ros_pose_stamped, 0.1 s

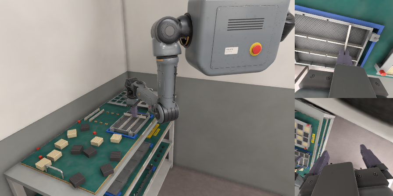R 560 -173 399, 0 0 -100, 0 -100 0, 94. L 359 357 49, -2 -2 -100, 83 -55 0, 2. Base. Camera -725 455 656, 90 -15 -41, -18 -98 -3
right_pose: {position: {x: 0.5598, y: -0.1732, z: 0.3991}, orientation: {x: -1.000, y: 0.000, z: 0.000, w: 0.000}}
right_gripper: {position: 0.0940}
left_pose: {position: {x: 0.3586, y: 0.3573, z: 0.0494}, orientation: {x: 0.880, y: 0.474, z: -0.013, w: 0.004}}
left_gripper: {position: 0.0022}
base: {forward: 0.0000, left: 0.0000, turn_left: 0.000}

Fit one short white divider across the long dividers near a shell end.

right_pose: {position: {x: 0.5598, y: -0.1730, z: 0.3991}, orientation: {x: -1.000, y: 0.000, z: 0.000, w: 0.000}}
left_pose: {position: {x: 0.3593, y: 0.3578, z: 0.0474}, orientation: {x: 0.883, y: 0.470, z: -0.009, w: -0.001}}
left_gripper: {position: 0.0004}
base: {forward: 0.0000, left: 0.0000, turn_left: 0.001}
